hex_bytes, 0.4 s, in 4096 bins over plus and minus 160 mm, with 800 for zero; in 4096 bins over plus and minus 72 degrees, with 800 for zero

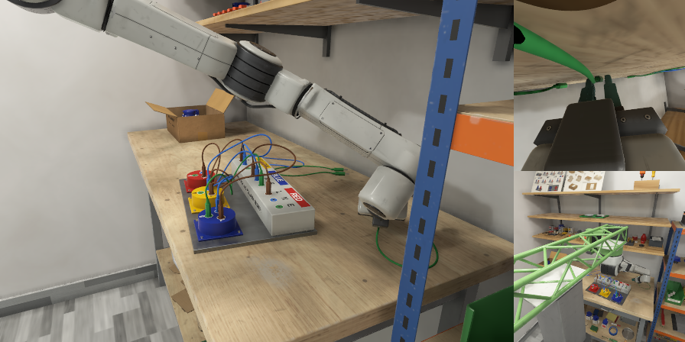R 291 369 743, 28 55 79, -94 0 34, 21. Base. Camera 387, 0 33 94, 100 1 0

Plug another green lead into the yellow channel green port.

80A8018088027F87FDFFF800800800
